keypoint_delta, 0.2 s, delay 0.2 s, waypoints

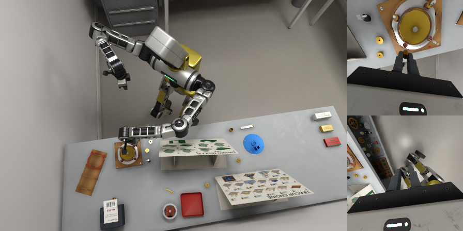R -279 1105 623, 1 100 0, -15 0 99, 22. L -239 1234 298, 0 100 0, -94 0 35, 12. Base. Camera 1329, 1 93 36, 100 -2 0

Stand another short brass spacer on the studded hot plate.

R499500500 L501502501510500494486500502
